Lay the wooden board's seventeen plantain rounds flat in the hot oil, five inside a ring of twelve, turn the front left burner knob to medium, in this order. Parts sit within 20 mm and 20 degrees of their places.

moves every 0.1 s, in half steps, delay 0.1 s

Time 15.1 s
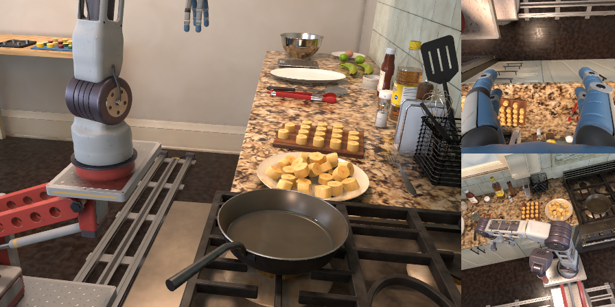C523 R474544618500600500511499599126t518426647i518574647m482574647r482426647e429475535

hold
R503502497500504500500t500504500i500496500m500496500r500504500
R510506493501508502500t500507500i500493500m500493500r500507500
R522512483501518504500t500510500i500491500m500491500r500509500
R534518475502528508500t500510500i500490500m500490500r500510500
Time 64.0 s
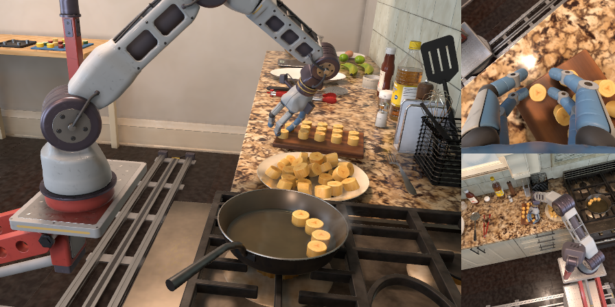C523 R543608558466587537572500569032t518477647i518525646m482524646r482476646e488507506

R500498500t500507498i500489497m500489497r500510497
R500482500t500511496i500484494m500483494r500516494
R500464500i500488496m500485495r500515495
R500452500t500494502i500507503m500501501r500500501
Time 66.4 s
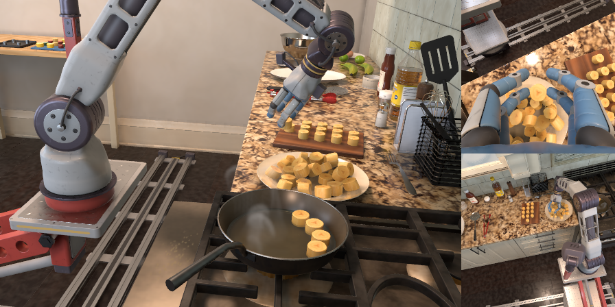C523 R536582505465586538554485583026t518479646i518521646m482521646r482478647e473491480

R485488385507482496500
R487490385509480495500m500496500
R487492385509480495500r500505499
R487496385510482497500
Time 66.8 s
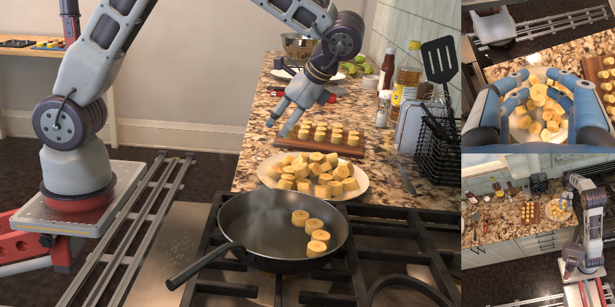C523 R534580482463585539542478588026t518479646i518521646m482521646r482478647e471490470

R485498387510482497500
R487500385510482497500
R487500385508482498500
R489502384508482498500
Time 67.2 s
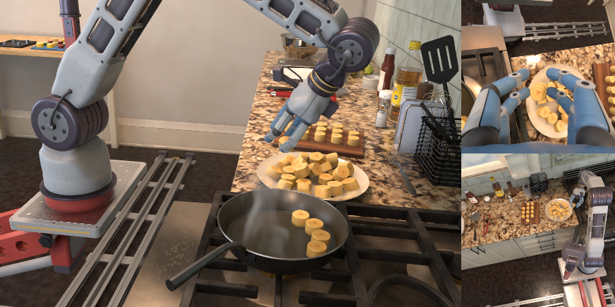C523 R531579456460583540529470591026t518479646i518521646m482522647r482479647e473493457

R487504387510482497500m500495498
R487506387510482497500
R487512393508484499500r500505499
R489526407506488500500
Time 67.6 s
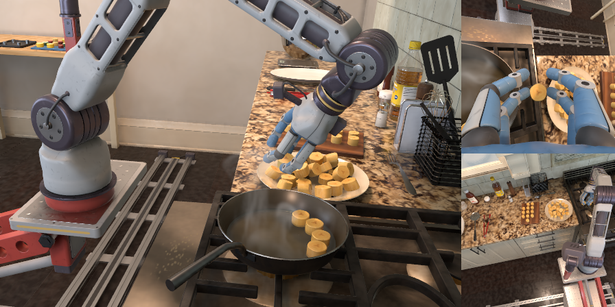C523 R529580435457581540518464591026t518479646i518521646m482521647r482478647e475498449

R493532431504492499500m500495499
R496530459
R498520482
hold
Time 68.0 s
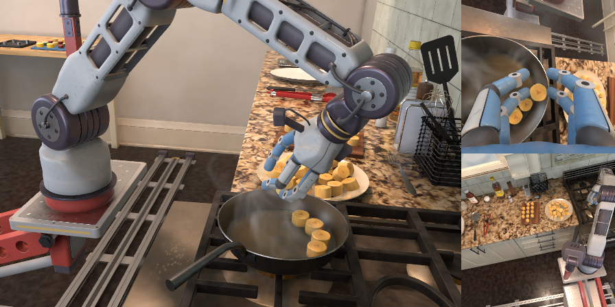C523 R527585420455580541512461591026t518479646i518521646m482521647r482479647e479504440

hold
Rr500506499
hold
R500502500
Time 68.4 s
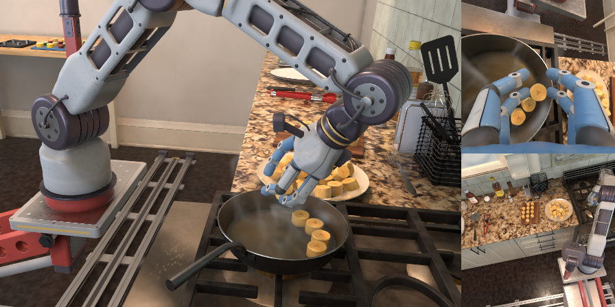C523 R527586420455580540512461591026t518479646i518521646m482521647r482479647e479504440

R500514500m500494498
R500528500
R497544499
R497550499r500506498
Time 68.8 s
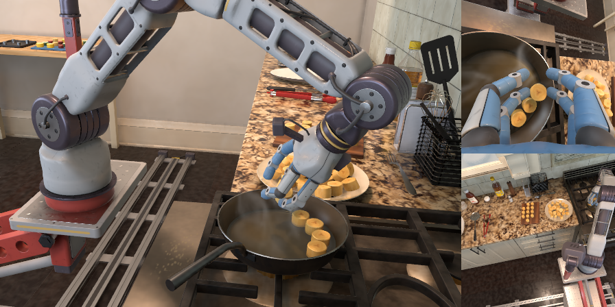C523 R527590420455580540512461591026t518479646i518521646m482521647r482479647e480506439

R499542498
R500526500t500498500i500502500m500496498r500504498
R500512500t500494500i500505500m500500498r500500498
Rt500494500i500506500m500502499r500497498
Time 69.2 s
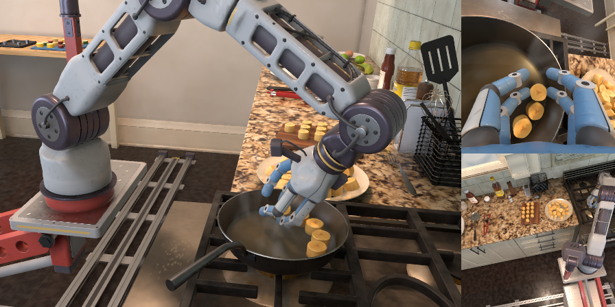C523 R527597420455580540512461591027t518479646i518521646m482521646r482479647e481508438

Rm500503499r500497499
Rm500503500r500496500
Rm500504501r500496501
hold
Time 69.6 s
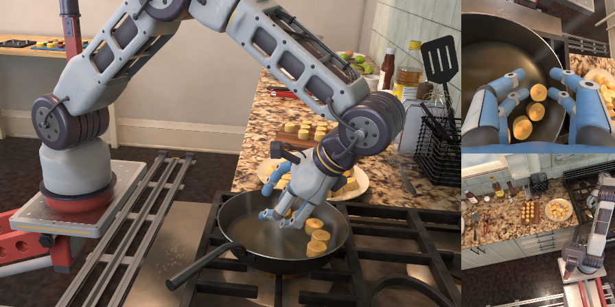C523 R527598420455580540512461591038t518473646i518527646m482524645r482476645e482508438

Rr500498501
hold
hold
R500482500
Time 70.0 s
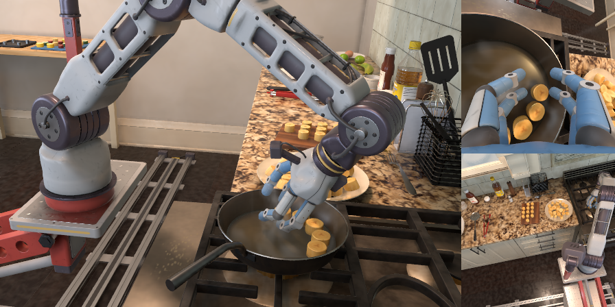C523 R527597420455580540512461591038t518473646i518527646m482527646r482472646e481508438

R500462500
R501428504
R505410515499502503500
R510414545496508501500
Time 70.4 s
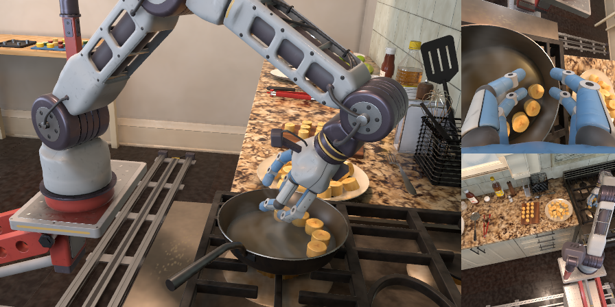C523 R527588420455580540512461591038t518473646i518527646m482527646r482472646e478504441

R517440574494514502500t500499500i500501500m500501500
R521468600492520502500
R525490612492522502500
R525500618492524502500
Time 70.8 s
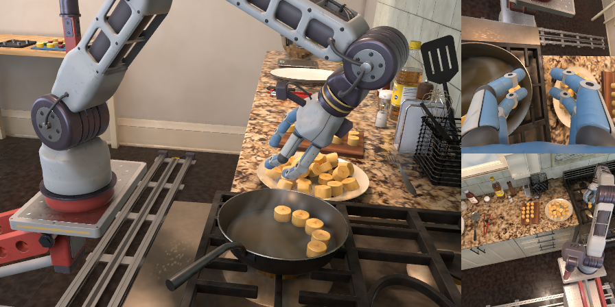C523 R530577433458581541521465591040t518472646i518528646m482527646r482472646e476498448

R527502617490524503500r500499500
R527504617490524503500
R527504617490524503500
R526506616493524504500
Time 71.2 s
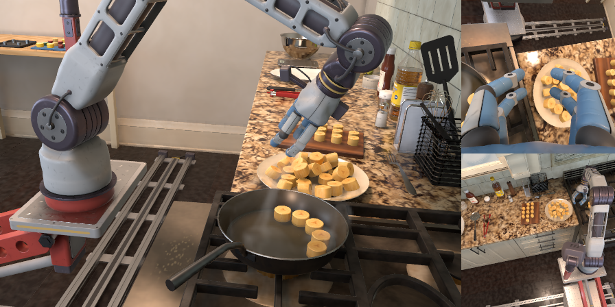C523 R536578460464583541538473588040t518472646i518528646m482528646r482472646e474493461

R528508615493524504500
R528510615493524504500
R527510617491524505500
R528514617492526507500
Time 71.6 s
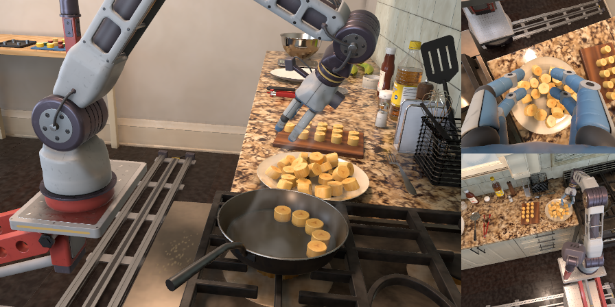C523 R540579481467585542551478583040t518472646i518528646m482528646r482472646e474492468

R528516615492526507500
R528518615494526506500
R528518615494526506500
R530520614494526506500
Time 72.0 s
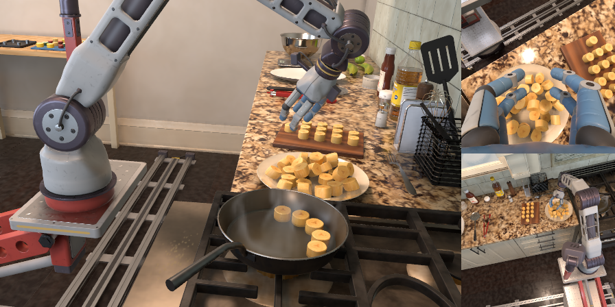C523 R546582507471586543568487573040t518472646i518528646m482528646r482471646e478494480

R530518614492526507500
R528520615494526506500
R528522615494526506500
R529530611496524508500
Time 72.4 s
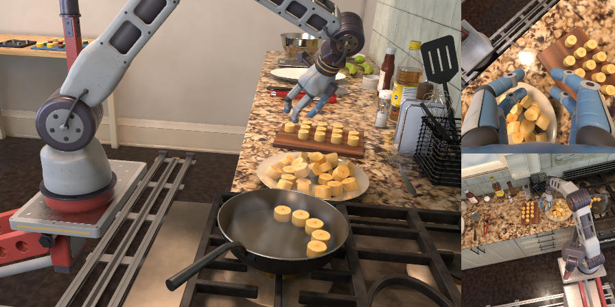C523 R552586528474587543579494561040t518472646i518528646m482528646r482471646e481497488

R528536609498520507500
R524542597497514505500
R520542584499510503500
R514536558
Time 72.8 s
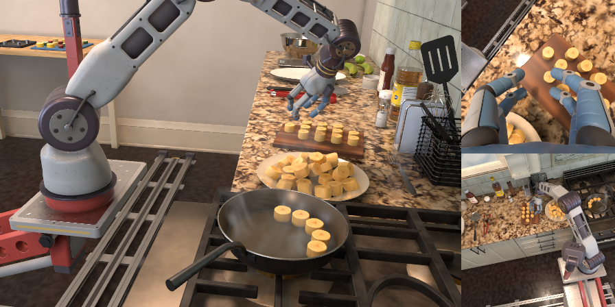C523 R557592550475587543587500550040t518472646i518528646m482528646r482471646e488505498

R508524533
R504512513
R501506504
hold
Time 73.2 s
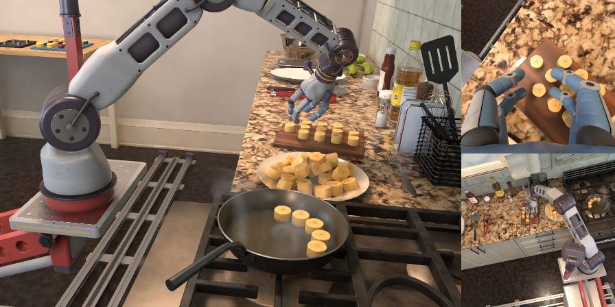C523 R559598558476586544588500548040t518472646i518528646m482528646r482471646e491509503

hold
hold
R502510499
R500522500
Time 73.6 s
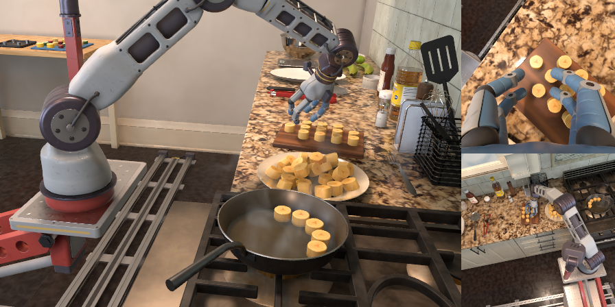C523 R559598558476586544588500548040t518472646i518528646m482528646r482471646e491509503

R500538500
R500544500t500501500i500499500m500499500r500501500
R500540500t500505500i500495500m500496500r500505500
R500526500
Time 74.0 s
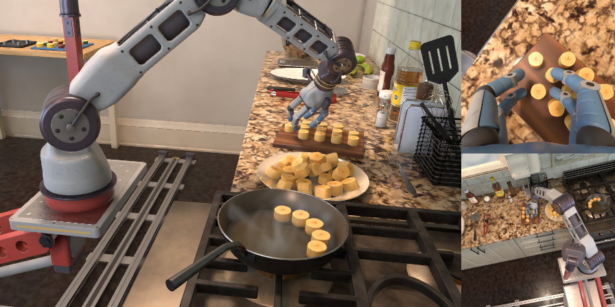C523 R559606558476586544588500548039t518472646i518528646m482527646r482472646e493512504

Rt500505500i500495500m500496500r500505500
Rt500501500i500499500m500499500r500501500
R500500500t500506499i500492498m500492498r500508498
R500498500t500501500i500499500m500499500r500501500
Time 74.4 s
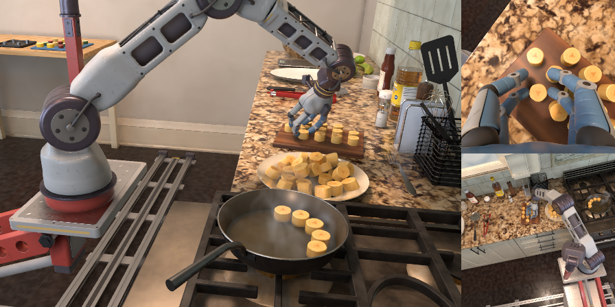C523 R559608558476586544588500548029t518478646i518523646m482524646r482477646e494513504

R500482500i500499500m500499500r500501500
R500464500t500504499i500493498m500492498r500509498
R500452500t500499500i500501500m500498500r500501500
R501456502i500502501m500499501r500501501
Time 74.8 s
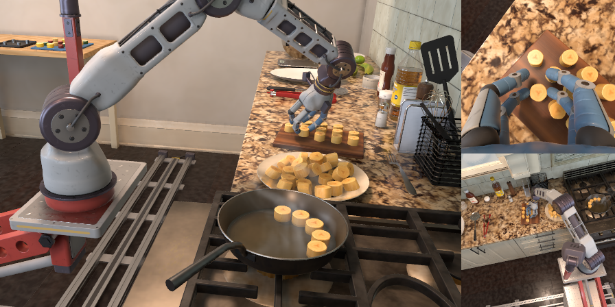C523 R559603558476586544588500548020t518481646i518517645m482522646r482479646e492511503

R500472500
R500490500t500499501m500498500
Rr500502499
hold
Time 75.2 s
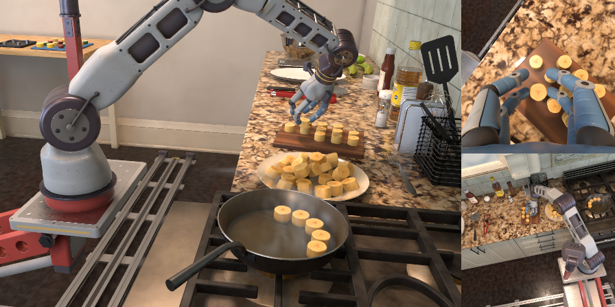C523 R559599559476586544588500548026t518479647i518521647m482522647r482478647e491510503

Rm500497500r500502499
Rm500497499r500502499
R498494494500502500500
R495482485m500497499r500503499
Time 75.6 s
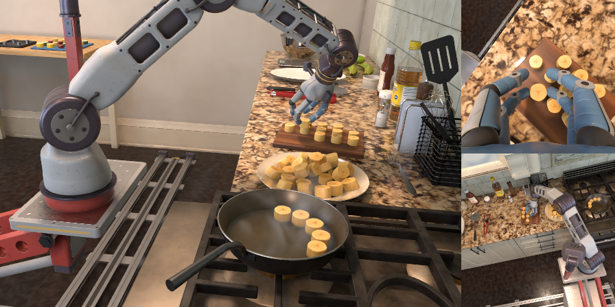C523 R559599559476586544588500548026t518479647i518521647m482522647r482478647e491509503

R490466461498506501500m500497499
R483454434499512503500
R476450411497522505500
R472458398498530507500r500504499
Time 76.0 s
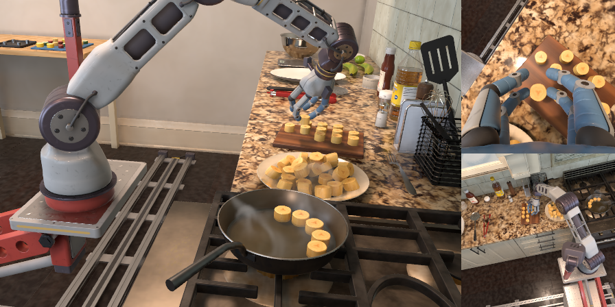C523 R557593551478587545590501544026t518479647i518521647m482522647r482478647e487504499

R471468396497534509500m500497499
R474478397497538509500
R474484399497538509500m500496499
R474486399497538509500r500504499
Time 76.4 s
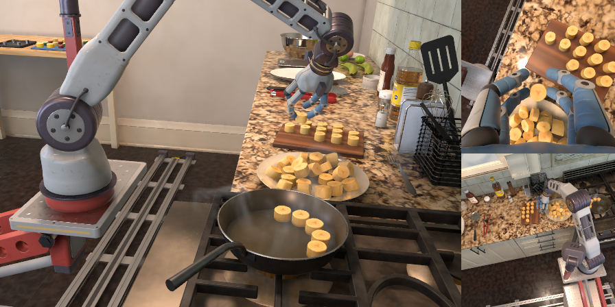C523 R552586531484586548597506522026t518479647i518521647m482522647r482478647e477494488

R474486399499538511500
R475488401499540511500
R476488398499540511500r500505499
R476486398501538510500
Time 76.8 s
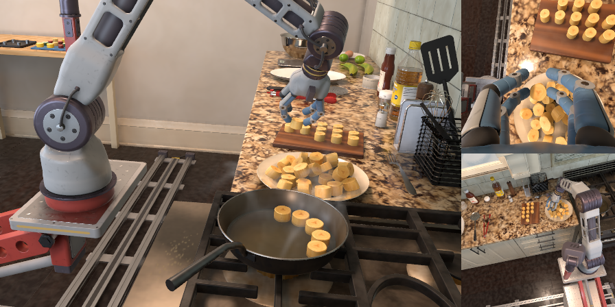C523 R547583508493586551599514491026t518479647i518521647m482521647r482478647e466487476

R474488397501538510500
R473490400501540510500
R474490397502540508500
R475492395502538508500
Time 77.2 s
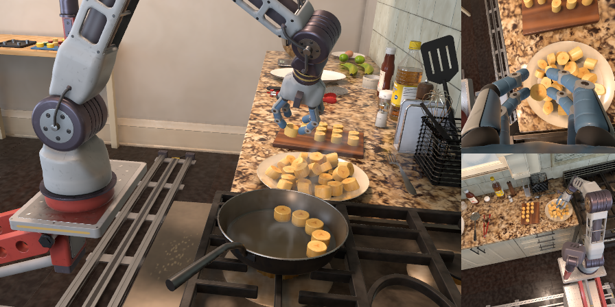C523 R542580487502585553591521464026t518479647i518521647m482522647r482479647e458483469

R473494395503538510500r500505499
R473496395505538509500m500495499
R471498394505540509500
R473498393504540507500m500495498
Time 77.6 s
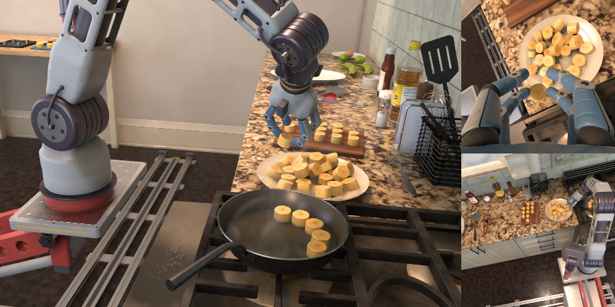C523 R537579465512583555577527442026t518479647i518521647m482522647r482479647e453482462

R473500393504540507500
R470502392506538506500
R470504392506538506500
R470506392506538506500
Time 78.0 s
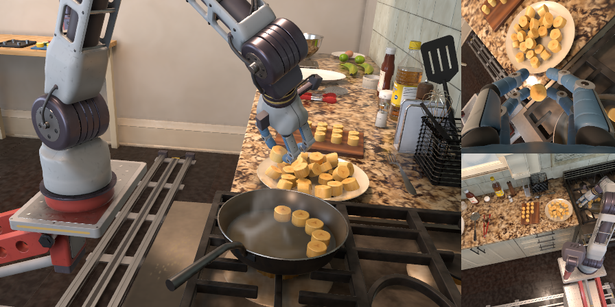C523 R532579443523581554557534425026t518479647i518521647m482521646r482479647e449482454

R472512398506536505500m500495499
R474524410506530505500
R479530433503520503500
R489530457r500506498
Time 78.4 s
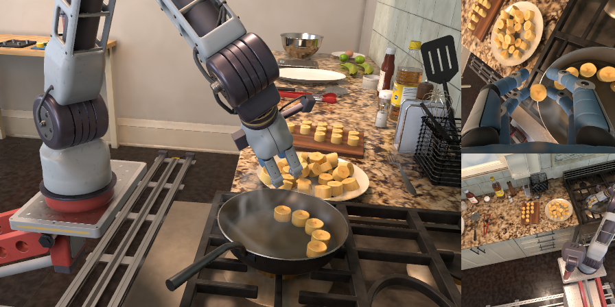C523 R526583424532580551537539416026t518479647i518521647m482521646r482479647e448484446

R494520481500502500500
Rm500494499
hold
R500500500
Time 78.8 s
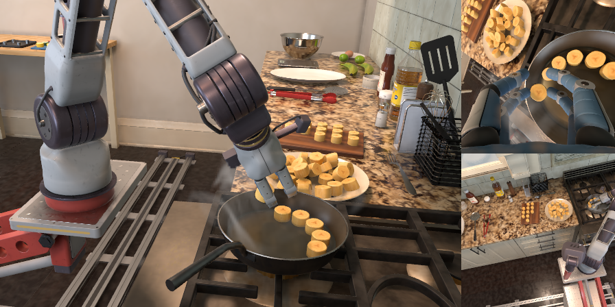C523 R525586420533580551535539415026t518479647i518521647m482522647r482479647e449485444

hold
R500502500
R502514499
R502528499
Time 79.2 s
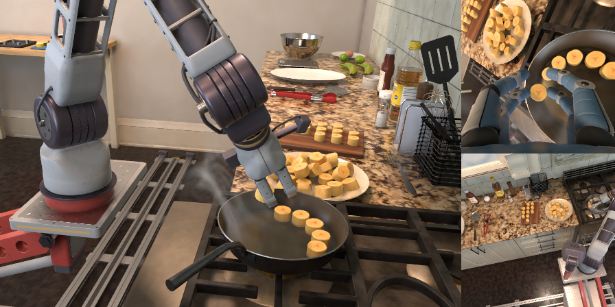C523 R525586420533580550535539415026t518479647i518521647m482522647r482479647e449485444

R502544499m500493498
R501550502
R501542502
R500526500t500499500i500502500m500495498r500504499
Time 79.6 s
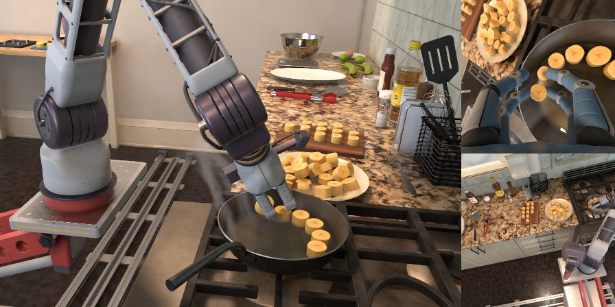C523 R526595420533580551535539415026t518479647i518521647m482522647r482479647e452488441

R500512500t500495500i500505500m500499498r500499499
Rt500494500i500506500m500501498r500497499
R500500500i500505500m500503499r500497499
Rm500503500r500497500
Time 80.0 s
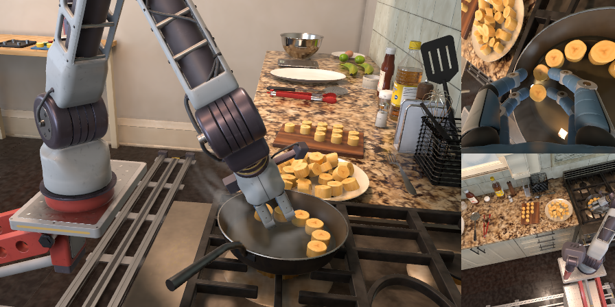C523 R526597420533580551535539415036t518474647i518525647m482522645r482477646e453489440

Rm500504501r500497501
Rm500504501r500497501
Rm500503501
hold
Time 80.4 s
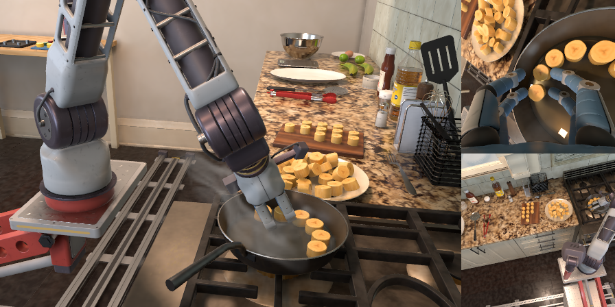C523 R526597420533580550535539415039t518473647i518527647m482526646r482473647e453489440

hold
R500482500
R500462500
R504428505
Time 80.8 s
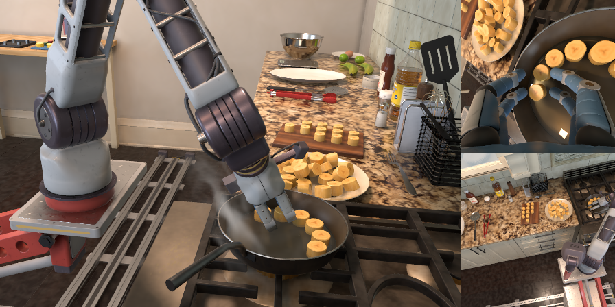C523 R526596420533580551535539415039t518473647i518527647m482527646r482473647e453488440

R509410516499498498500
R518414545495496497500
R527440573495494497500
R537468597493490498500
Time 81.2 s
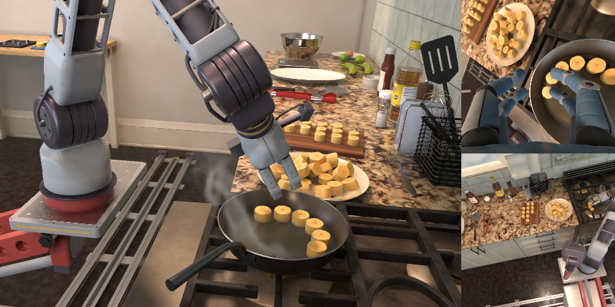C523 R528579426533581549537537415039t518473647i518527647m482527646r482473647e446482451

R540490607492490496500
R542502615492488496500
R542502615492490494500t500499500i500501500m500501500r500499500
R544504614492488494500
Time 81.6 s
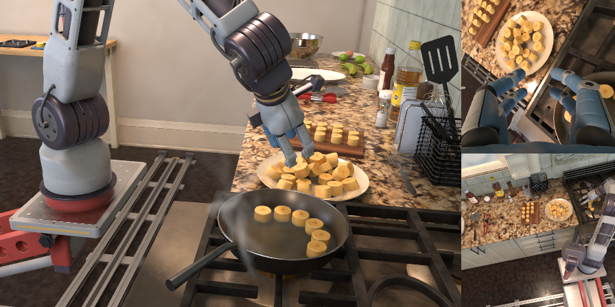C523 R535577445532582547543532416039t518473647i518527647m482527646r482473647e446480459

R542504613492488494500
R542508613492488496500
R542508613492490494500
R542510613492488494500
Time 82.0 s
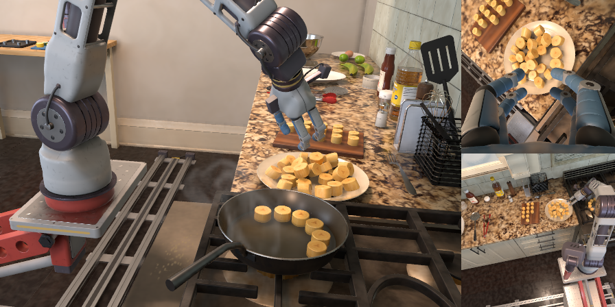C523 R544578471530584545552525418041t518472647i518528647m482528646r482472647e448479469

R542512613492488494500
R542514613491488492500
R542516613493488492500
R542516613493488492500
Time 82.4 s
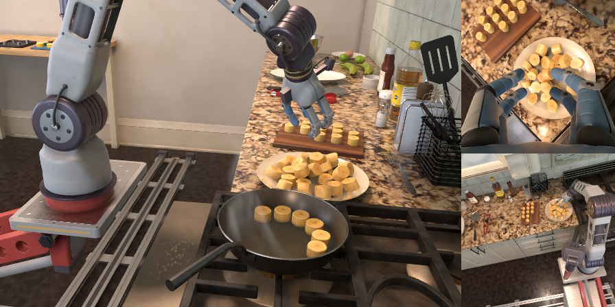C523 R553581494531586542560517421041t518472647i518528647m482528646r482472647e453481476

R544518612491488492500
R541516611491488492500
R541518611493488492500
R539518611493488492500
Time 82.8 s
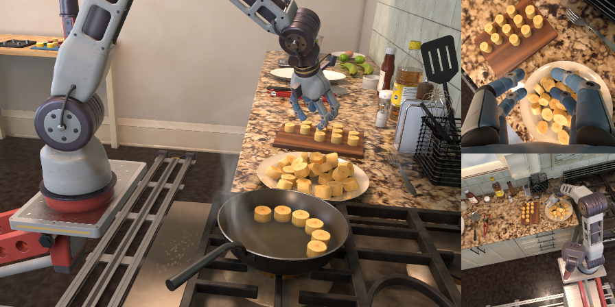C523 R561584516531587539567509426041t518472647i518528647m482528646r482472647e461484484

R540522613493488492500
R541528611496490493500
R540534607496490493500
R536540595496492495500
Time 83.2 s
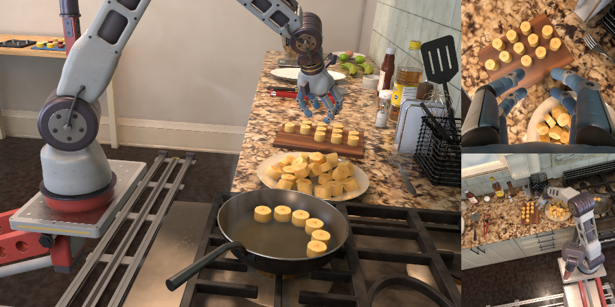C523 R568588536532587538572503431041t518472647i518528647m482528646r482472647e468489492

R530542581
R522536556499498498500
R513524534
R507512515
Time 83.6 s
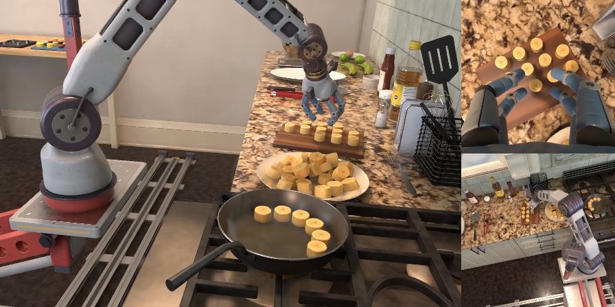C523 R575597554533587537575500434041t518472647i518528647m482528646r482472647e478497502

hold
hold
hold
R500510500
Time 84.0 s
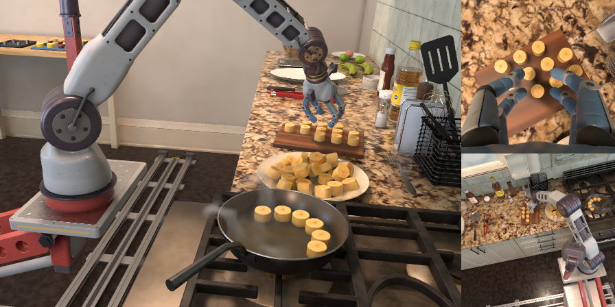C523 R575598555533587537575500434041t518472647i518528647m482528646r482472647e478497502

R498522501
R498538501
R498544501t500503500i500498500m500499500r500502500
R498540501t500506500i500495500m500495500r500505500
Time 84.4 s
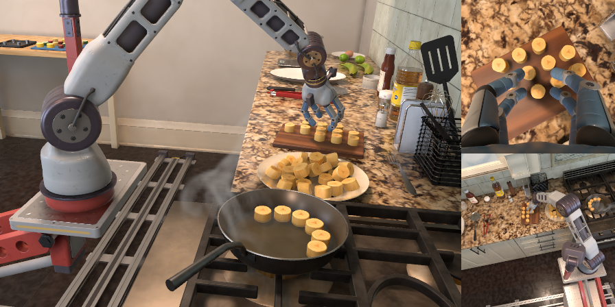C523 R575602555533587537575500434041t518472647i518528647m482528646r482472647e479499503

R498526501i500495500r500505500
R500510500t500504500i500495500m500495500r500505500
R500504500t500503499i500497499r500503499
Rt500507498i500491498m500491498r500509498
